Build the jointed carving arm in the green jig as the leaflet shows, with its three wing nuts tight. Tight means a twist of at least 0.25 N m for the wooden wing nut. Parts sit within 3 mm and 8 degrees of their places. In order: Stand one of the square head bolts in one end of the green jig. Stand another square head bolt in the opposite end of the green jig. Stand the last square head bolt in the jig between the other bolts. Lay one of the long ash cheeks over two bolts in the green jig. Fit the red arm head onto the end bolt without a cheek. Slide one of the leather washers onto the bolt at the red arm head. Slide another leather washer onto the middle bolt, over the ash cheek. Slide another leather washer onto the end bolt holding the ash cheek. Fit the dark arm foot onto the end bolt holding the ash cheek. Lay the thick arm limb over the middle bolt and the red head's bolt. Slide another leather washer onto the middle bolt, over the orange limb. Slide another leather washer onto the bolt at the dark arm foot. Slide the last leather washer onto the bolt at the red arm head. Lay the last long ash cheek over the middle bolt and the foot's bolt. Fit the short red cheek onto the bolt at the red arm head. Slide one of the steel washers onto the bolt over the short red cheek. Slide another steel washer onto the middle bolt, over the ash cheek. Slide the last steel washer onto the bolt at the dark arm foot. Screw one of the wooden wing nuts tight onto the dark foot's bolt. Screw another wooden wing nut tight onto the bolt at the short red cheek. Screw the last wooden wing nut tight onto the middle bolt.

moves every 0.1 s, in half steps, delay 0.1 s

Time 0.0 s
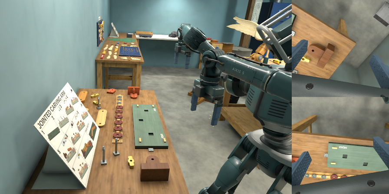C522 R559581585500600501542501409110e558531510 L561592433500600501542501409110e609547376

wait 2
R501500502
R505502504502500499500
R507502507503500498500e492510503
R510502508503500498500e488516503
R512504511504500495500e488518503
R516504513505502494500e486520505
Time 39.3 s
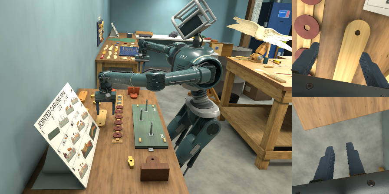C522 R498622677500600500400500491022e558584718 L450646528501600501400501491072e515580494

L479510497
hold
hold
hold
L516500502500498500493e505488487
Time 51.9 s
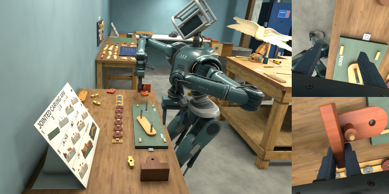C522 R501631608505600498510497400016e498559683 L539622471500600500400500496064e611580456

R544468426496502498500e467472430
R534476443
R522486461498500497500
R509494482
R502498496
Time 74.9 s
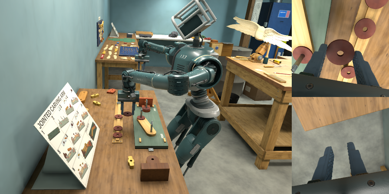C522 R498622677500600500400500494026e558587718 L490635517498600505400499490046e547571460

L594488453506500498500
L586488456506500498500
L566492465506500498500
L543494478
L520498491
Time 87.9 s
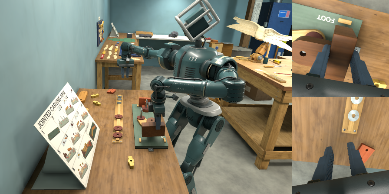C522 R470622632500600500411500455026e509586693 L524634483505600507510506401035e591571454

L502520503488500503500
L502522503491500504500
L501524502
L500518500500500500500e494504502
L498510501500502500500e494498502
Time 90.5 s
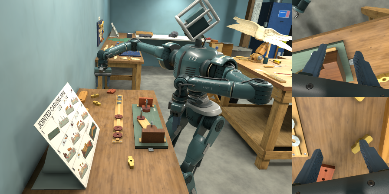C522 R428637613499600501403499474066e477566664 L550627474499600500450499413048e625571454

R407534457499512503500 L599488464501570497500
R410532460499512503500 L598488462502570499500
R416530463498512501500 L598486462500568500500
R436524471498510501500 L597486465499568498500
R459516479499506503500 L590488468499564498500
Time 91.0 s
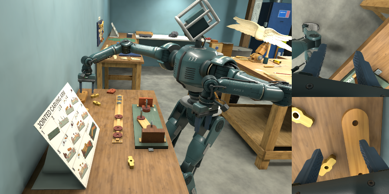C522 R404646602497600501401497485066e467571638 L577624464499600500408499461048e654576467

R480506492 L568492475502550499500e553520546
L544494482502532499500
R497500499 L520496491499516498500
L508500497
hold
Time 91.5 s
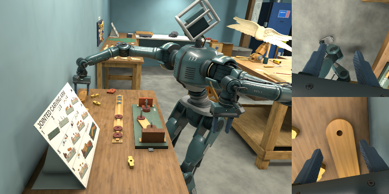C522 R400647600496600501401496487066e466572635 L590622460500600500400500493048e662579475

L500500500500500500500
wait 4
R499500503
hold
hold
hold
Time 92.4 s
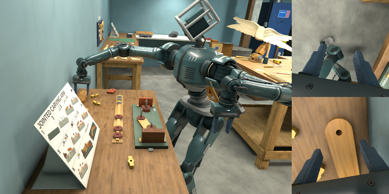C522 R400647601496600501401496487066e466572635 L590622460500600500400500493048e662579475

R496512515500502500500
R492526527500504500497
R491540526
R495544513
R499538506
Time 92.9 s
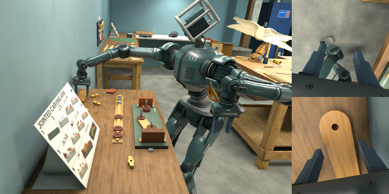C522 R399653605496600501401496488063e466576635 L590622460500600500400500493048e662579475

R500528500
R500516500
hold
hold
R500498500500500500460
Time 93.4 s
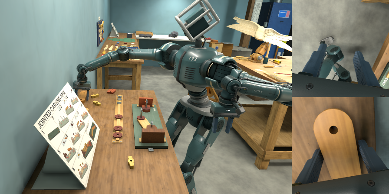C522 R399658605496600501401496488063e466579634 L590622459500600500400500493048e662579475

R500498500500500500460
R500500500500500500460
R500500500500500500490
R500498500500500500490
R503478498500500500490
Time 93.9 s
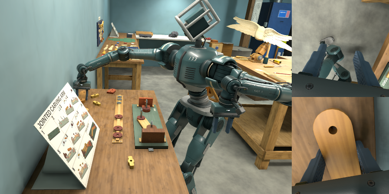C522 R399658605496600501401496488051e466579634 L590622459500600500400500493048e662579475

R512454492500502500500
R541442475499504498500
R567446457499506498500
R583458448498508497500
R590472444499510496500e510468525
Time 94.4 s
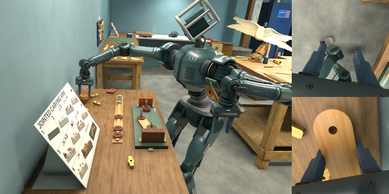C522 R409647599496600500400497492051e468569644 L590622460500600500400500493048e662579475

R593480441499510496500e508472516
R593482441499510496500e507472507
R593484441498510494500 L500500500
R593484441497510495500
R593484441498510497500
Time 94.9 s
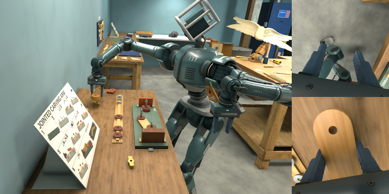C522 R434642583500600499400500502051e470562646 L590622459500600500400500493048e662580474

R592482443499510496500
R592482443498508494500
R592482443498508494500e496478466
R593482441499510496500e496474459
R593482441499510496500e496478452
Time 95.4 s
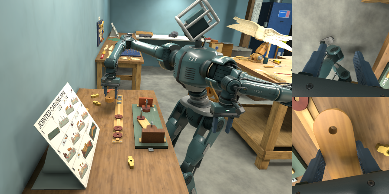C522 R459637568503600498401503510051e469557638 L590622460500600500400500493048e662580474

R593484444499510496500e498478451
R590484444499510496500
R588484445499510496500
R582484449499508496500
R562488463498506497500
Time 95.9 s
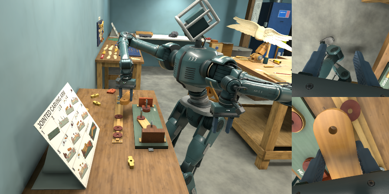C522 R483633552506600497402506520051e469552622 L590622459500600500400500493048e662580474

R541492475
R520496486499502498500
hold
hold
hold
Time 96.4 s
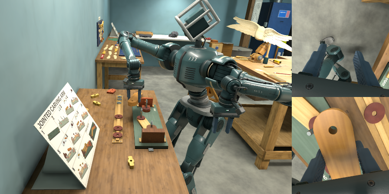C522 R491631547507600496403508522051e469551618 L590622459500600500400500493048e662580474

R519500499502500499500
R538500499
R548502496503498501500
R545502496
R539504497502500499500e508488476
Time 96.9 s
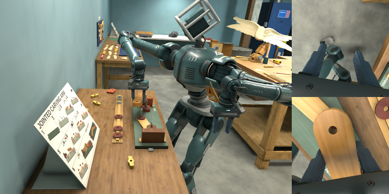C522 R500632547507600497403507522051e470550613 L590622459500600500400500493048e662580474

R529504500502500499500
R517504500
R509506499
R503512498
R500516500
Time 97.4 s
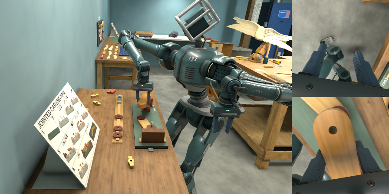C522 R505634546507600498403507522051e471549610 L590622459500600500400500493048e662579474

R500516500
R500512500
R500508500
hold
hold
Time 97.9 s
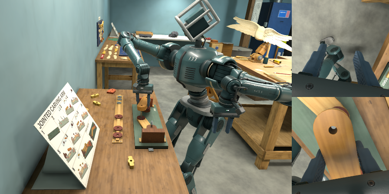C522 R505637546507600498403507522051e471551609 L590622459500600500400500493048e662579474

hold
R498500501
R497504502
R498510501
R499514503
R501514502
R500516500501498502500
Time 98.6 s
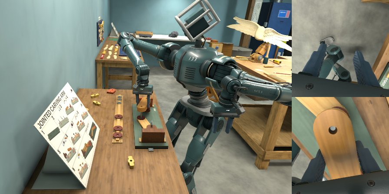C522 R504639547507600498403507522051e470552609 L590622459500600500400500493048e662579474

R502522499507500507500
R502528499511502512500
R502530499508500509500
R502530499
R500524500
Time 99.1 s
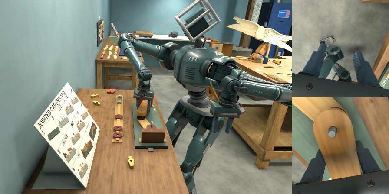C522 R505646546501600504402500522051e472555601 L590622459500600500400500493048e662579474

R501516502
R500508500
R500502500
hold
hold
R501502502503500501514
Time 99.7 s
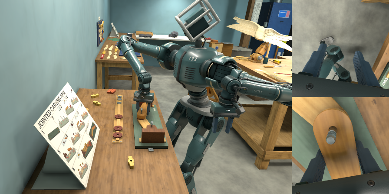C522 R505649547500600503402500522051e471556601 L590622459500600500400500493048e662579474

hold
R501502502502500499500
hold
R499486498
R500462500
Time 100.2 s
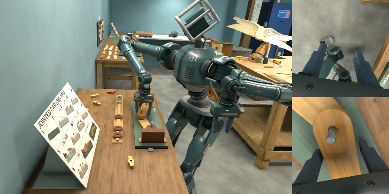C522 R505649547501600504402500522065e471555601 L590622460500600500400500493048e662579474

R496440501
R487426499500498500500e506458527
R465444495500490500500
R433488487498482501500
R409524484498478501500
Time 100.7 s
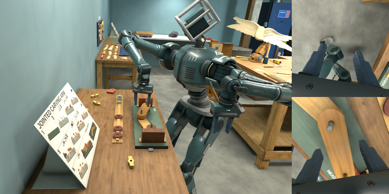C522 R499635546500600503401500517065e471550607 L590622460500600500400500493048e662579474

R403536486498476501500
R406536486498476501500
R412534485498478501500
R426530487498482501500
R448520492498488501500
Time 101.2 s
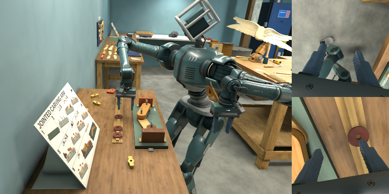C522 R475644542500600502400500496065e468560609 L590622459500600500400500493048e662579475

R471510496498492501500
R488504496
hold
hold
hold
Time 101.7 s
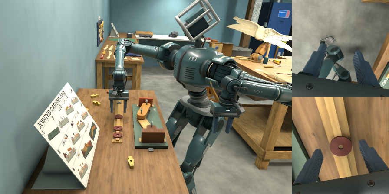C522 R469646541500600502400500491065e468562609 L590622459500600500400500493048e662579474

hold
hold
hold
R502500499
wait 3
R500512507
R500526514502500499494
R501536519e498510504
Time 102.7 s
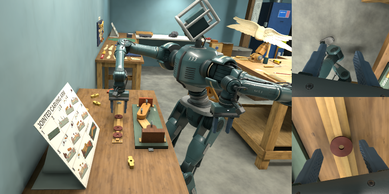C522 R469649542500600502400500491062e468563610 L590622459500600500400500493048e662579474

R500538514
R500530507
R499522503
hold
hold
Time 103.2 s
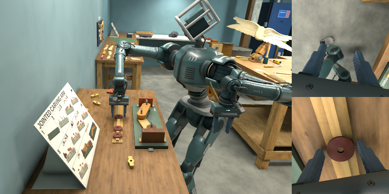C522 R469656544500600502400500491059e467565610 L590622459500600500400500493048e662580474

R500500500500500500460
R500500500500500500460
R500500500500500500460
R500500500500500500460
R500500500500500500490
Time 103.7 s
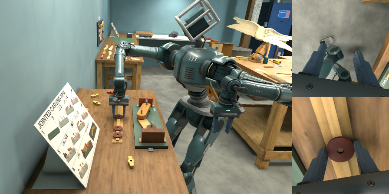C522 R469656544500600502400500491047e467565610 L590622459500600500400500493048e662580474

R500500500500500500490
R500496500500500500490
R503476501
R506452501
R519430499
R534416496503500501500
